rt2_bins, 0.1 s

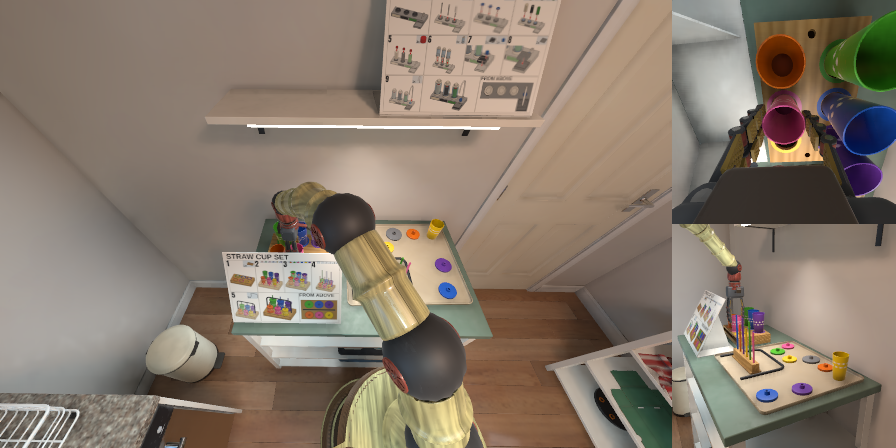R 612 369 123, -1 -1 -100, 100 -4 0, 58. Base. Camera 58 197 915, 67 0 -75, 1 -100 0

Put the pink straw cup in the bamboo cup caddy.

0 128 128 126 128 128 128 158 128 128 128
